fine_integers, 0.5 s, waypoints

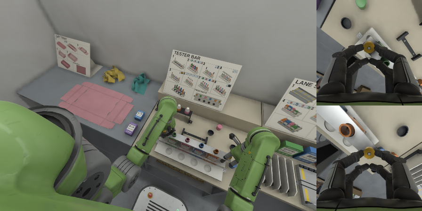R 430 -239 140, 0 0 -100, 74 -67 0, 21, tips 18 -18 147, 18 19 147, -18 7 143, -18 -8 143. L 433 131 140, 1 0 -100, 69 -73 0, 21, tips 19 18 146, 18 -19 147, -18 -7 143, -18 7 143. Base. Camera 101 30 852, 55 24 -80, 40 -92 0
42971,-23874,13963,-28726,-12699,-51,2090,1847,-1802,14671,1842,1887,14660,-1842,705,14308,-1842,-784,14315,43264,13104,14023,29175,11599,98,2096,1895,1754,14635,1842,-1942,14692,-1842,-731,14309,-1842,694,14308,0,0,0

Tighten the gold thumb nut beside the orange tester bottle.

42670,-23587,13968,-30099,-9020,-18,590,1809,-1145,14359,1842,860,14302,-1842,625,14238,-1842,-679,14243,42929,13397,13957,30367,7919,91,614,1812,1274,14439,1842,-1063,14392,-1842,-864,14302,-1842,814,14386,-2,-5,2
